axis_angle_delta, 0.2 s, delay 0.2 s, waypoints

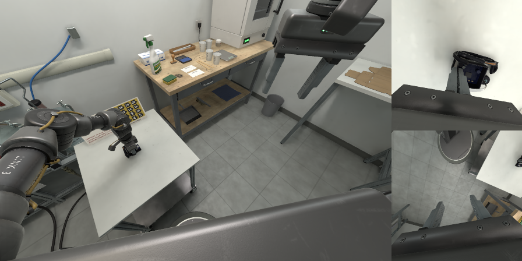R 331 -237 1305, 0 0 -100, 42 91 0, 62. L 591 303 749, -4 8 -100, 86 50 1, 2. Base. Head -9 51. Camera 125 -12 1466, 62 -10 -78, -16 -99 0

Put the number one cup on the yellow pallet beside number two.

right position: 0.0 -0.1 0.0; rotation: -0.27 -0.67 -0.69 0.4
left position: 0.0 0.0 2.8; rotation: -0.44 0.52 0.73 0.7; gripper: 0.0
base: 0.0 0.0 -0.1
head: -0.1 0.0
